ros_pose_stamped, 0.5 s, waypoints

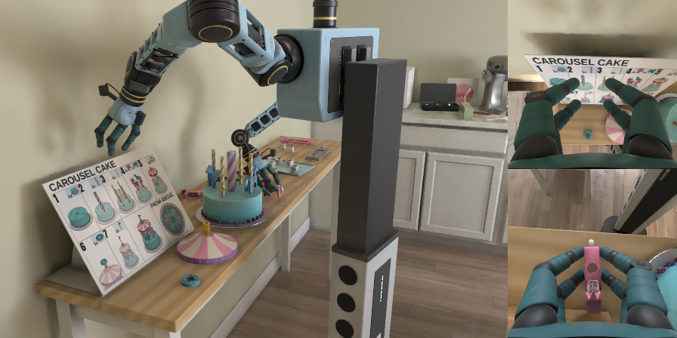R 349 -180 906, -54 -19 -82, -34 94 0, 18, tips 19 -18 131, 19 17 131, -19 16 130, -19 -15 130. L 385 458 1194, 48 13 -87, 26 -97 1, 34, tips 19 25 131, 19 -25 131, -19 -25 131, -19 25 131. Base. Camera -615 1147 1483, 59 -75 -29, -78 -62 0
right_pose: {position: {x: 0.3490, y: -0.1802, z: 0.9060}, orientation: {x: 0.164, y: -0.939, z: 0.050, w: 0.299}}
right_gripper: {position: 0.0185}
right_thumb: {thumb_x: 0.0186, thumb_y: -0.0180, thumb_z: 0.1309}
right_index: {index_x: 0.0186, index_y: 0.0166, index_z: 0.1309}
right_middle: {middle_x: -0.0186, middle_y: 0.0159, middle_z: 0.1302}
right_ring: {ring_x: -0.0186, ring_y: -0.0148, ring_z: 0.1302}
left_pose: {position: {x: 0.3854, y: 0.4582, z: 1.1941}, orientation: {x: -0.958, y: -0.128, z: -0.255, w: 0.031}}
left_gripper: {position: 0.0344}
left_thumb: {thumb_x: 0.0186, thumb_y: 0.0252, thumb_z: 0.1310}
left_index: {index_x: 0.0186, index_y: -0.0253, index_z: 0.1307}
left_middle: {middle_x: -0.0186, middle_y: -0.0251, middle_z: 0.1311}
left_ring: {ring_x: -0.0186, ring_y: 0.0251, ring_z: 0.1310}
base: {forward: 0.0000, left: 0.0000, turn_left: 0.000}

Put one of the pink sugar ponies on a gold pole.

right_pose: {position: {x: 0.3497, y: -0.1794, z: 0.9328}, orientation: {x: 0.164, y: -0.939, z: 0.050, w: 0.299}}
right_gripper: {position: 0.0150}
right_thumb: {thumb_x: 0.0186, thumb_y: -0.0166, thumb_z: 0.1302}
right_index: {index_x: 0.0186, index_y: 0.0153, index_z: 0.1307}
right_middle: {middle_x: -0.0186, middle_y: 0.0157, middle_z: 0.1301}
right_ring: {ring_x: -0.0186, ring_y: -0.0144, ring_z: 0.1300}
left_pose: {position: {x: 0.3856, y: 0.4586, z: 1.1939}, orientation: {x: -0.958, y: -0.128, z: -0.255, w: 0.031}}
left_gripper: {position: 0.0337}
left_index: {index_x: 0.0186, index_y: -0.0254, index_z: 0.1306}
left_ring: {ring_x: -0.0186, ring_y: 0.0255, ring_z: 0.1312}
base: {forward: 0.0000, left: 0.0004, turn_left: 0.000}
